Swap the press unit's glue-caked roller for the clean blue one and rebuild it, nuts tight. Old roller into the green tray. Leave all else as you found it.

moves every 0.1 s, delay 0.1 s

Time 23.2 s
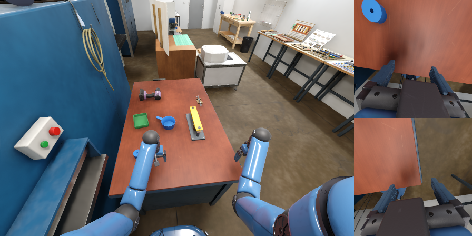C545 R603686346500600500599500511094e568651277 L470686342500600500599500511094e453652267 E494545

hold
L494500504
L484500510500500500495
L474499517
L466499523500500500492
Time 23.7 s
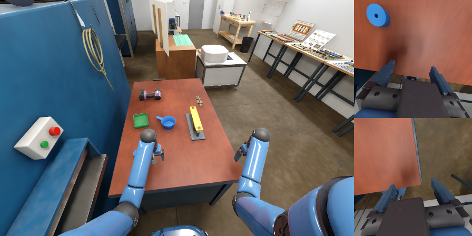C545 R603686346500600500599500511094e568651278 L465686345500600500599500511094e452651269 E494545

L461500526
L460500526500500500493
L460500525
L461499525501500501497
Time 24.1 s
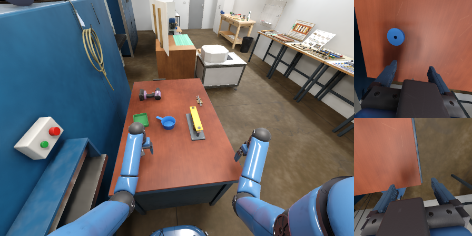C545 R603686346500600500599500511094e569651277 L448686356501600499599500511083e448647277 E494545

L463502524
L467506522
L476516515
L488528508
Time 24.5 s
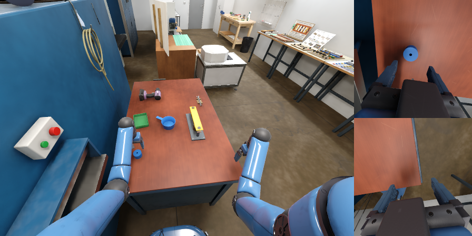C545 R603686346500600500599500511094e568651277 L433689366500600500599500511080e442642287 E494545

L497530502500500500500
L500523500
L501514499
hold
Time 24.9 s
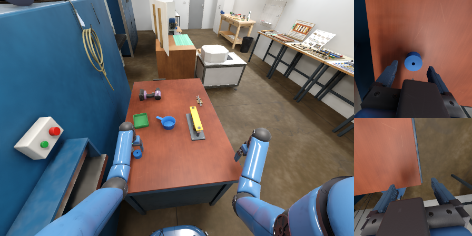C545 R603686346500600500599500511094e568651277 L431700367500600499599500511080e440641288 E494545

hold
L500500500
hold
L501502499
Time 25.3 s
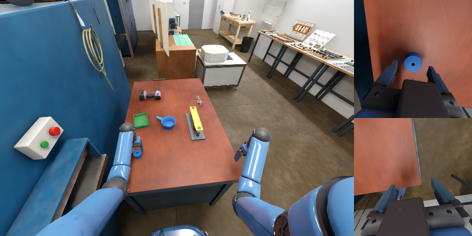C545 R603686346500600500599500511094e568651277 L431701367500600500599500511080e440641288 E494545

L502505498
L502512498
L500519499
L500519499
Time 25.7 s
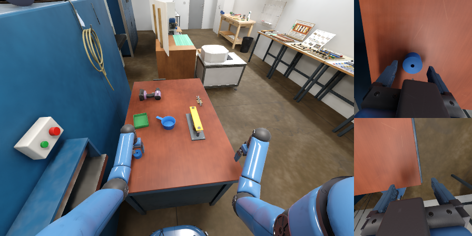C545 R603686346500600500599500511094e568651277 L432705367500600500599500511080e440641287 E494545

L500515499
L500509500
L500504500
hold
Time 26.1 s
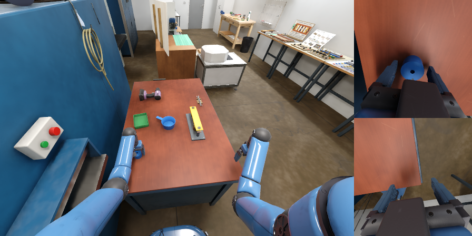C545 R603686346500600500599500511094e569651277 L432711366500600500599500511080e440641288 E494545

L500499499500500500460
L500499500500500500460
L500500500500500500460
hold
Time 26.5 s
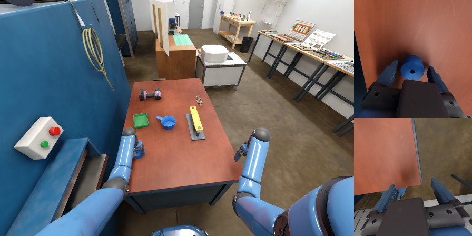C545 R603686346500600500599500511094e568651277 L432711366500600500599500511078e440641288 E494545

L500500500500500500460
L500499500500500500460
L500499500500500500490
L500499500500500500490
L500499500501500500490
hold
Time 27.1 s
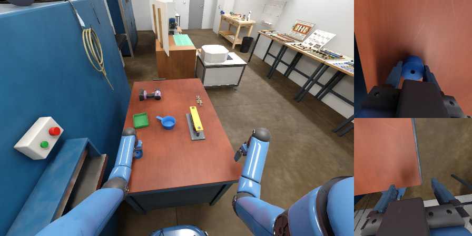C545 R603686346500600500599500511094e568651277 L432711366500600500599500511054e440641288 E494545

L500500499500500500500
hold
hold
E498500
E483502
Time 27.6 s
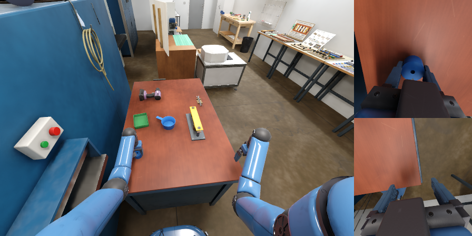C545 R603686346500600500599500512094e568651277 L431711366500600500599500511054e440641288 E494545

E457506
E425510
E394514
E371517
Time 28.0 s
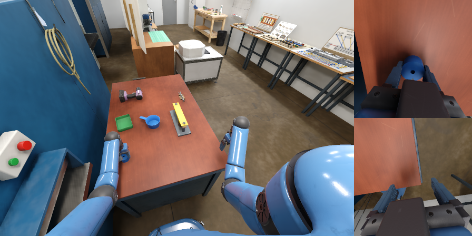C547 R576686365500600500595500532094e557651291 L404710349500600500595500532054e430641274 E481547

E356519
E352519
E358519
E375517
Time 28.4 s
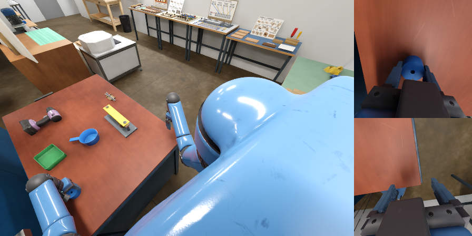C552 R483684384500600500558500581094e511649313 L353709271500600500558500581054e417639224 E446552

E401513
E434508
hold
hold
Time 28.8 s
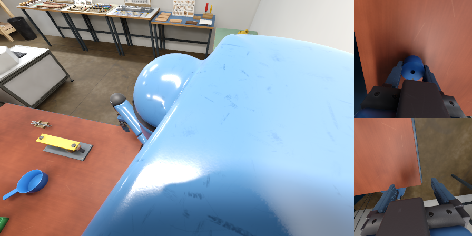C555 R422683364500600500520500598094e476648310 L349708207500600500520500598054e427638191 E422555

hold
hold
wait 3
E507500
E526500
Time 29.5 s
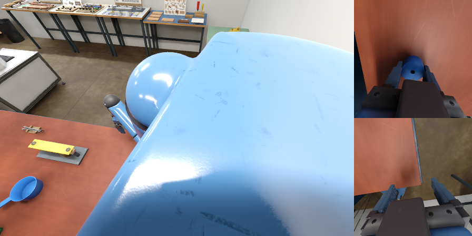C555 R419683362500600500517500599094e474648309 L350708203500600500517500599054e428638189 E420555

E554500
E586500
E614500
E636500
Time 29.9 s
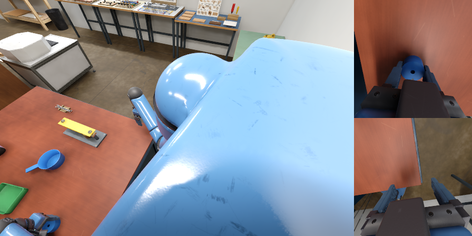C555 R455683378500600500542500591094e495648314 L348708243500600500542500591054e420638210 E435555

E649500
E653500
E647500
E631500
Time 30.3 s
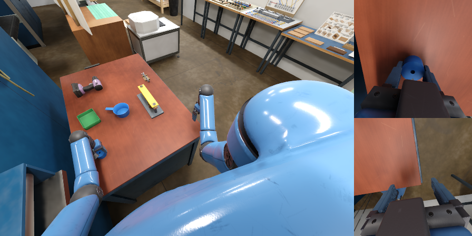C555 R553683377500600500588500547094e546648301 L386708333500600500588500547054e423638263 E472555

E606500
E574501
E541501
hold
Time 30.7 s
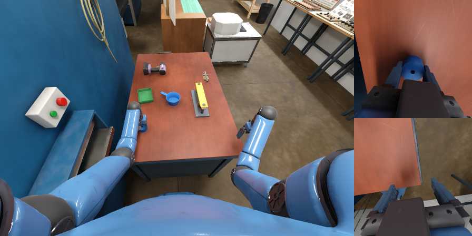C555 R611683340500600500600500504094e572648275 L442708373500600500600500504054e445638294 E498555

hold
hold
hold
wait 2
R500487501504500497500 L500485500
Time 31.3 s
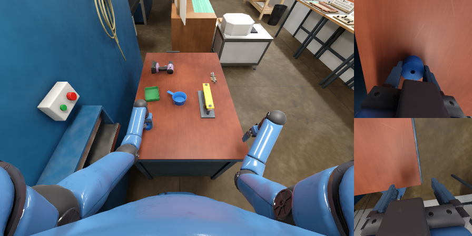C555 R615683336500600500600500500094e573648272 L447708375500600500600500500054e447638296 E500555

R500476503509501495495 L500470500500501500500
R492478505509508496500 L499463498500505500500
R482485509506516499485 L498465495500511500500
R471492516504525502500 L497478492500527500500
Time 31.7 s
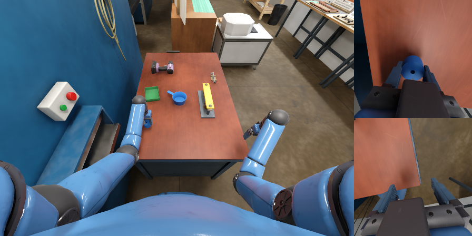C555 R614676337505599510600495495093e571649269 L447697375500600500600500497054e447639295 E500555

R462498520503533504490 L496493489499542500500
R457501522503536506500 L496500486499549500500
R456500523502537507490 L495500485500551500500
R456499522501538507500 L495499485500552500500
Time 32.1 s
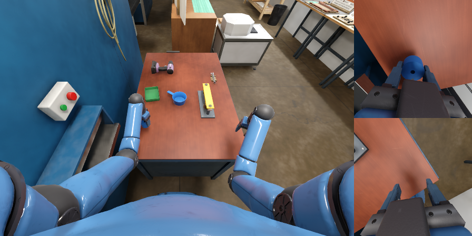C555 R598674345506599512587501450069e567649271 L446692370500600500582500443054e447641291 E500555

R456499521501539507490 L496499485500550500500
R456500521501539507500 L497500487500541500500
R456500522500538506490 L497500491500529500500
R455500522498538506500 L498500496500515500500
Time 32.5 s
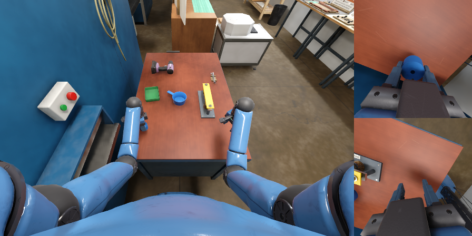C555 R578674355503599511544509410049e562648277 L444691364500600500524500403054e446644285 E500555

R456500522497538505491
R458500520497537504500 L500499500500501500500
R462500518497534503496
R471499513497526502500
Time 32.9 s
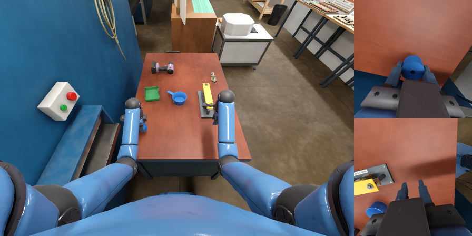C555 R559674365501600506487506401030e556644287 L443692363500600500510500401054e446645284 E500555

R481499508498517501500
R492499504499508501500
R499499501
hold
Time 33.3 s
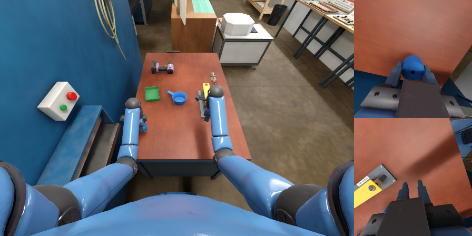C555 R549674369500600502460502408026e553640292 L443692363500600500510500401054e446645284 E500555

hold
hold
B499498501
B498496503
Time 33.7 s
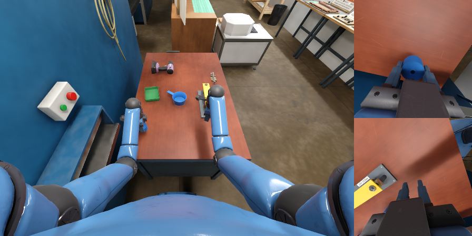C555 R550674369500600502460502408026e553640292 L443692363500600500510500401054e446645284 E500555

B497493505
B497489507
B495486510
R501500499500501500500 B494483512
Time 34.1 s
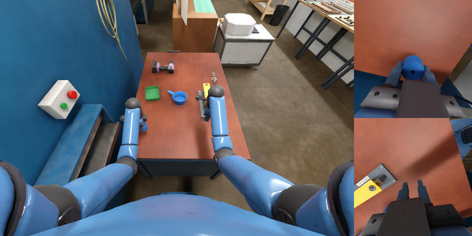C555 R550674369500600502460502408026e554640292 L444692363501600500510500401054e447645284 E500555

B493480514
B492477516
B491475518
B490472519
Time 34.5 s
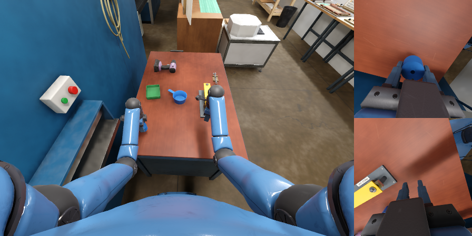C555 R549674369500600502459502409026e553640292 L443692363500600500510500401054e446645284 E500555

B489469521
B489467523
B488464525
B487462527
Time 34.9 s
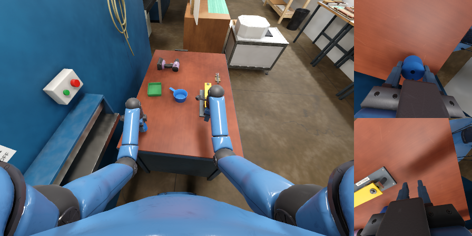C555 R549674369500600502459502409026e553641292 L443692363500600500510500401054e446645284 E500555

B486460529
B486458530
B485455531
L501499500 B484453532
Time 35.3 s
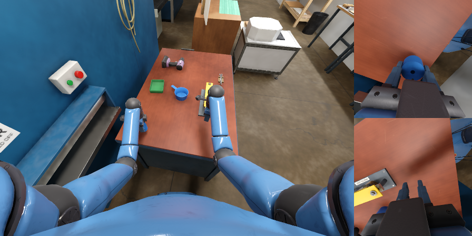C555 R550674369500600502459502409026e553641292 L443692363500600500510500401054e446645284 E500555

B484452533
B483451534
B483450535
B483449536
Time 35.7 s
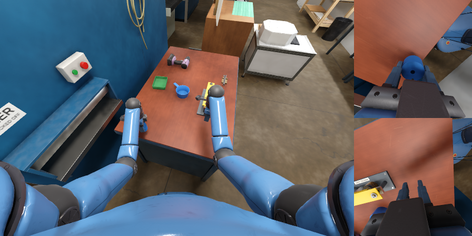C555 R549674369500600502459502409026e553640292 L443692363500600500510500401054e446645284 E500555

B483447537
B482446537
B482446538
B482446538
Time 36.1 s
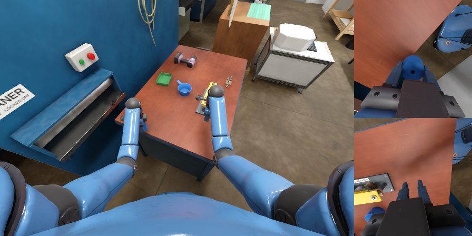C555 R550674369500600502459502409026e553641292 L444692363501600500510500401054e446645284 E500555

B482445538
B481445538
B481445539
B482445538
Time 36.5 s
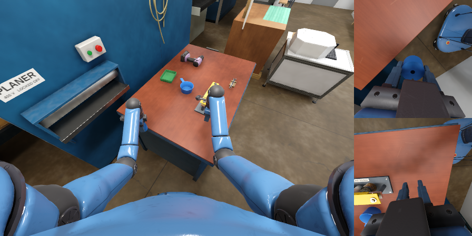C555 R549674369500600502459502409026e553640292 L443692363500600500510500401054e446645284 E500555

B483446537
R501500501 B482447537
B482448536
B483448536
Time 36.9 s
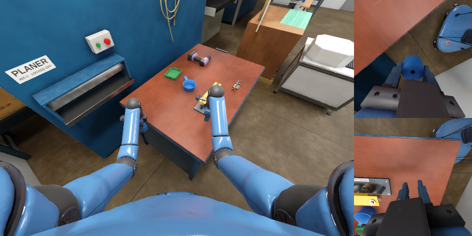C555 R549674369500600502459502409026e553640293 L443691363500600500510500401054e446645284 E500555

B484450535
B484451534
B484453533
B484454532
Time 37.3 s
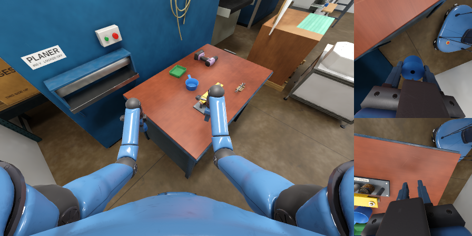C555 R549674369500600502459502409026e553640293 L443691363500600500510500401054e446645284 E500555

B485456531
B486458529
B486461528
B487463526
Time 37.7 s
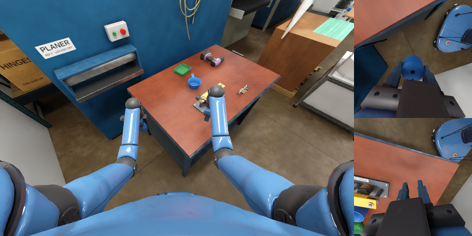C555 R549674369500600502459502409026e553640293 L443691363500600500510500401054e446645284 E500555

B488465525
B489467523
B489469521
B490473519
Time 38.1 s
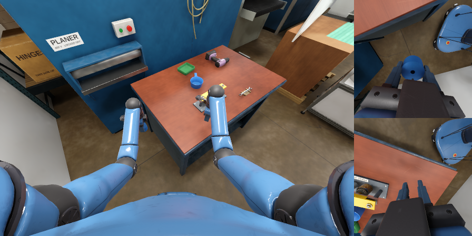C555 R549674369500600502459502409026e553640293 L443691363500600500510500401054e446645284 E500555

B491476517
B492478515
B493481513
B495484512
